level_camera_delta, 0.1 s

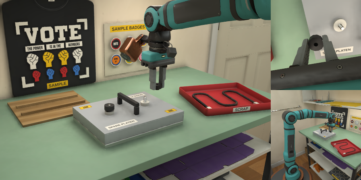R 81 329 971, 0 100 0, -80 0 -60, 29. Camera 432, 1 34 94, 100 -2 0

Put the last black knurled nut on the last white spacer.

R483496482500447500471
